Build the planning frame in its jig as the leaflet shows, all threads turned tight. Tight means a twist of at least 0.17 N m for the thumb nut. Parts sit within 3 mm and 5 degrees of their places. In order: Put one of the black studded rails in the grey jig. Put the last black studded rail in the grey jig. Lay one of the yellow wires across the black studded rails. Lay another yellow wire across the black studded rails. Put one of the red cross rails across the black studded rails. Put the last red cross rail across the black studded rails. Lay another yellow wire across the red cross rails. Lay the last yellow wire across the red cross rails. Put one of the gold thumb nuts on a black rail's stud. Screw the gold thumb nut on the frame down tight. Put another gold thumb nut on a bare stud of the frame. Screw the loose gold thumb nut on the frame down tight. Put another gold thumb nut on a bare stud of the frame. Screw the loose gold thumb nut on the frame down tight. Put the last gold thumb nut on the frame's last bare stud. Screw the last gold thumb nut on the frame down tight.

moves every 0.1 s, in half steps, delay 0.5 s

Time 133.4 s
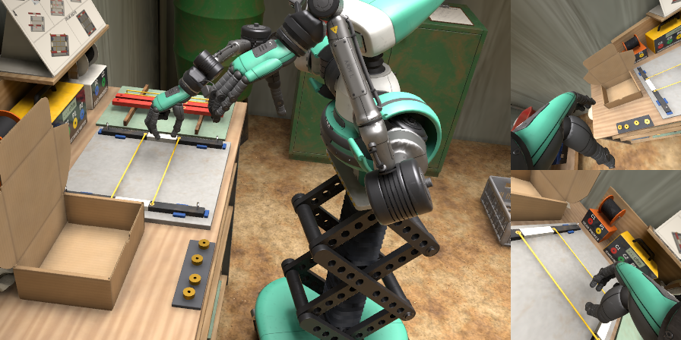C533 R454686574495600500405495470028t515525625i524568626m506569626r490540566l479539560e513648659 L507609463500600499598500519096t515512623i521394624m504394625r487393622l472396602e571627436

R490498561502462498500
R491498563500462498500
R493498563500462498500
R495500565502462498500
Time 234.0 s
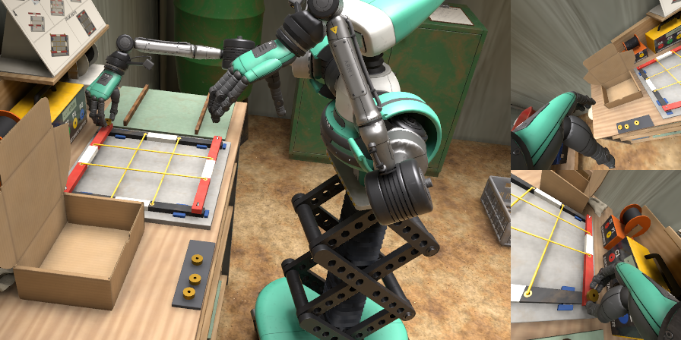C533 R409694599499600500451499413022t515527624i524566625m506564625r490540566l478539560e501651634 L507609463500600499598500519096t515512623i521394624m504394625r487393622l472396602e571627436

R502498498498592500500t504530487m499486494r500500497l501500497
R500498498498596500500i497484495m500485494r500500497l501500498
R500498498500598500500t504527489m500486494l500500498
R500498498500600500500t503526489i498486495m500487494r500500497l500500498
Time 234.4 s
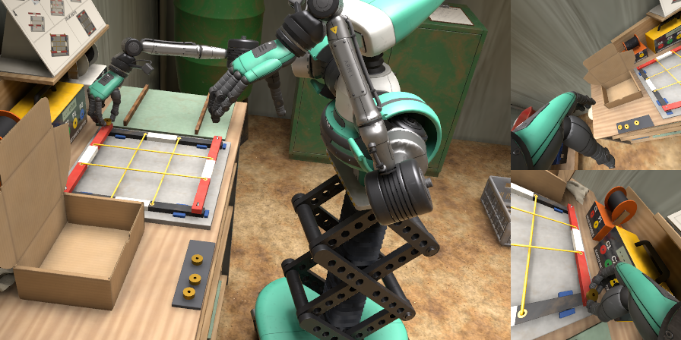C533 R409694599499600501425500434017t515531624i524563625m506562624r490540565l479539559e504653642 L507609463500600499598500519096t515512623i521394624m504394625r487393622l472396602e571627436

R500498498500600500500t503522492i498489496m500490496l500500498
R500498498500600500500t502518494i498491497m501492497r500501497l500501498
R500498498500596500500t502515496i498493498m501493498l500501498
R502498498500580498500t502513496i499494498m500494497r500501498l500501498
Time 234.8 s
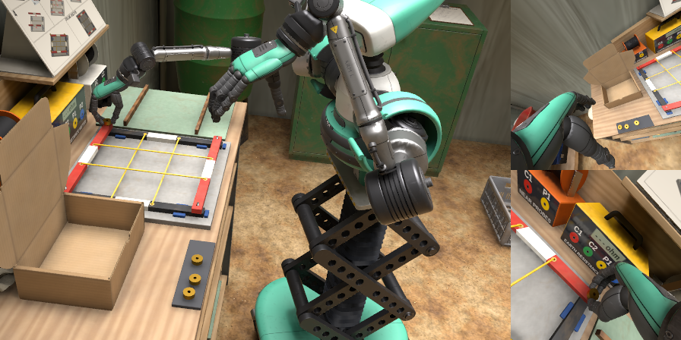C533 R409694599499600500400499497014t515532623i524563625m505561624r490540562l479539556e506653647 L507609463500600499598500519096t515512623i521394624m504394625r487393622l472396602e571627436

R502498498500566498500t503512497m500495498r500501498e483472403
R500500498500560498500t503510497i499495498l500501499
R502498498500542498500t503511497m500494498r500501499
R504498498500520498500t504514496i499494499m500493498r499502499
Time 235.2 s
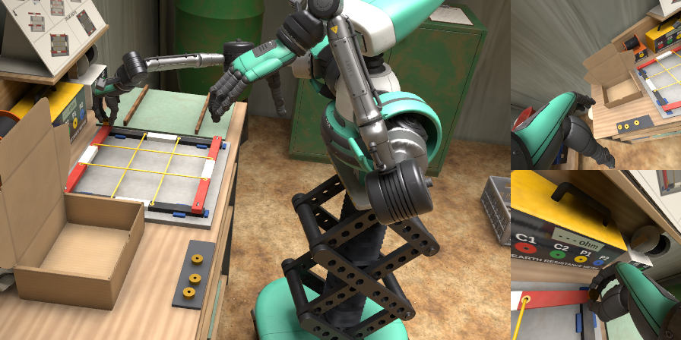C533 R409694599498600499424499565015t514531624i524562625m506561625r490540558l479540553e501653634 L507609463500600499598500519096t515512623i521394624m504394625r487393622l472396602e571627436

Rt504516495i499492498m500492497
Rt503517494i498491497m500491496
Rt503516495m500492496
Rt503515495i498492497m500493497
